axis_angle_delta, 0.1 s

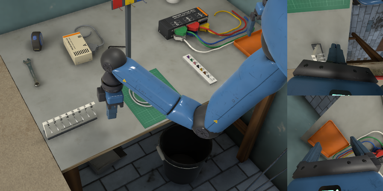R 638 3 136, 0 0 -100, 0 100 0, 94. L 283 598 85, -5 7 -100, -97 -24 4, 4. Base. Camera -493 563 1013, 68 -6 -73, -6 -100 2

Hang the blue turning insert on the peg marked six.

right position: 0.0 0.0 0.0
left position: -1.9 3.8 -0.1; rotation: -0.29 0.26 0.92 8.1; gripper: 0.0
base: 0.0 0.0 0.0
